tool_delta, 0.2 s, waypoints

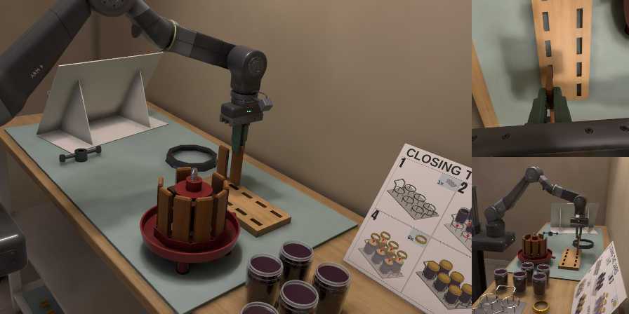R 52 449 1081, 0 100 -1, -75 0 -66, 9. Base. Camera 600, 4 40 91, 99 -10 0

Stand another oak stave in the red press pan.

R500513474500500493491 B500500500
